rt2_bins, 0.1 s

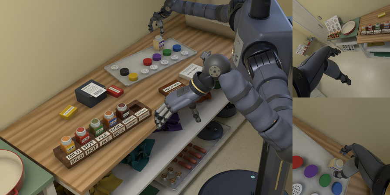R 447 -732 138, 0 1 -100, 70 -71 -1, 69, tips 15 5 124, 24 89 126, 7 89 126, -10 40 66, -21 39 59. L 374 440 463, 0 0 -100, -100 0 0, 96, tips 15 12 123, 21 -106 124, 4 -106 125, -13 -107 122, -28 -104 102. Base. Camera 409 1328 1238, 5 -79 -61, -100 -1 -6

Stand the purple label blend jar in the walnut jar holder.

0 126 121 121 128 127 128 70 128 128 128 128 128 128 128 128 128 128 128 128 128 128 128 128 128 128 128 128 128 0 128 128 128 128 128 128 128 128 128 128 128 128 128 128 128 128 128 128
